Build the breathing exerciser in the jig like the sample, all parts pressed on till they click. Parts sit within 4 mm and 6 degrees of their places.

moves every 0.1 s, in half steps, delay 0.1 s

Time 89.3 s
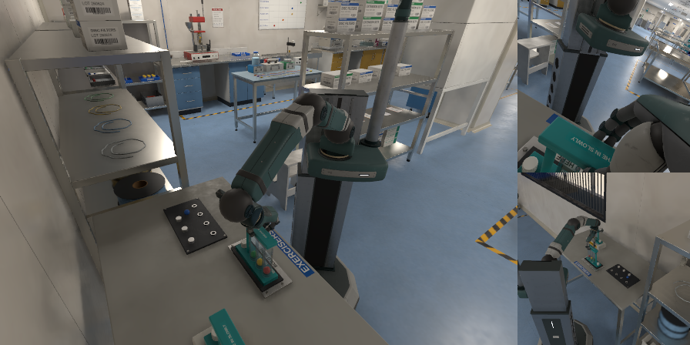C532 R501645398483595526584500554033t515523624i524571626m506571625e535563434

R498516498
R498516498
R500516500
R500514500
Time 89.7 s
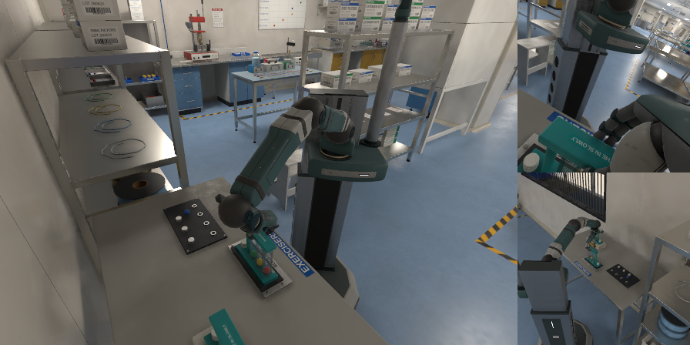C532 R500648398483595527585500553033t515523624i524571626m506571625e534566433

R500510500
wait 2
R500500500t501509499i499495499m500496499
Rt500501500i500501500m500500501
R500498500t500498500i500502500m500502500
R500494500t500496500i500504500m500504500
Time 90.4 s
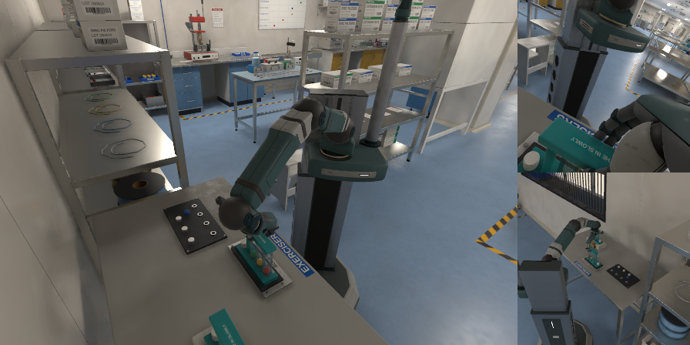C532 R500649398483595527585500553035t515522624i524572626m506572625e534566433

R502480500500498500500t500493500i500508500m500508500
R504466504498496498500t500493500m500507500
R515468512493490495500i500504500m500503500
R527478523489484491500t500498500
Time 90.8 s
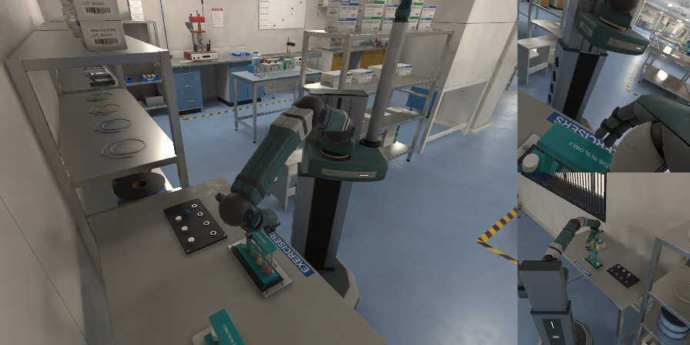C532 R501645399484595525584500555049t515515624i524579626m506580625e536561435

R531496527489482491500
R527510523491484493500
R514518515493490495500
R503520506
